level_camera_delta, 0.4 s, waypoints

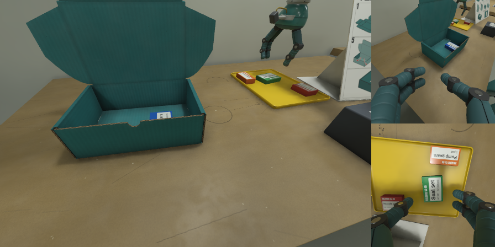R 324 146 542, -1 100 0, -38 -1 92, 72, tips 0 -46 146, 12 44 147, -12 44 147. L -354 43 88, 52 58 63, 77 0 -63, 27, tips 0 23 145, 12 -22 146, -12 -22 146. Base. Head -26 40. Camera 235, 0 64 76, 100 0 0

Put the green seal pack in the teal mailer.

R503549502501498499501t500500500i500500500m500500500 L500500499500500500501t500500500i500500501m500500501 B500500500
